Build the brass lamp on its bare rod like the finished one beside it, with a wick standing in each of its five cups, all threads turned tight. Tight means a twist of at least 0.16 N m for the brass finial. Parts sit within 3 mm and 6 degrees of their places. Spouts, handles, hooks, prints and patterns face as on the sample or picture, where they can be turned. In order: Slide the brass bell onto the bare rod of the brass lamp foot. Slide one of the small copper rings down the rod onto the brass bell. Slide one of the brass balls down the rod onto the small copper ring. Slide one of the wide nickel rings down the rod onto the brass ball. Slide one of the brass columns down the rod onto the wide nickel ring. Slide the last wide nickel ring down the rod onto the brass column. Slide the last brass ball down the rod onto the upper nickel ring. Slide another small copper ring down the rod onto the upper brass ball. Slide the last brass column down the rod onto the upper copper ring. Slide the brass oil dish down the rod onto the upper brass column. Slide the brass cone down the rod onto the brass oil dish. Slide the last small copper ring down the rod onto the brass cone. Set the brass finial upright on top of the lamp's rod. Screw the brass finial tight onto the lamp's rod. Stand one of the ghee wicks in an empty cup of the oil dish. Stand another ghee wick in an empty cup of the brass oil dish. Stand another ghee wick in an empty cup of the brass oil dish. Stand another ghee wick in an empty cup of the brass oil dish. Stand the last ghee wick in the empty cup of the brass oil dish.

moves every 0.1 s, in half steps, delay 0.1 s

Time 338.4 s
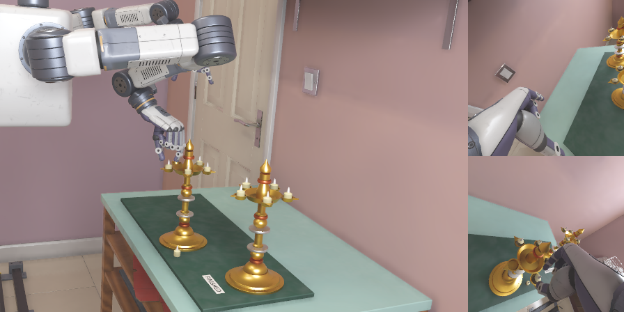C514 R464598617506600495596493473014t515526625i515567626m506543574r490540566l478539559e488520573 L471556696500600500401500510071t515512623i515394624m506457574r490460566l478461560e374522737

R553454477502496502500e493430436 L497500471t500485501i500511501
R568450471502494502500e496440410 L495500446t500489500i500512500
R574444471502492502500 L494502422t499491499i499511499
R578440471504492503500 L493502403t499488500i499512500
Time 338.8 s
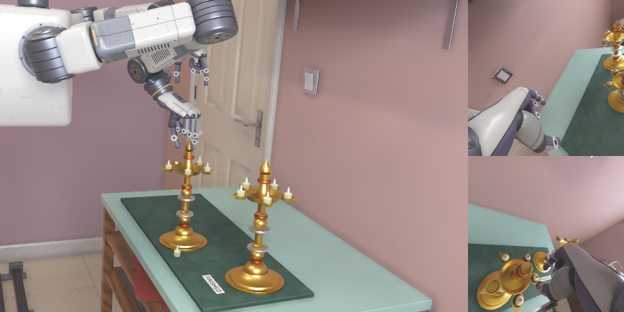C514 R476587612505600496597494477014t515526625i515567626m506543574r490540566l478539559e488507559 L470556687500600500401500510047t515494625i516409625m506457574r490460566l478461560e377521736

R576438475503492505500 L492500395t500487500i500513500
R575436479503490505500 L492502395t500489500i500513500e566474473
R575436481502490502500 L490502395t500491500i500512500
R576434483502492502500 L488502394t500492500i500510500
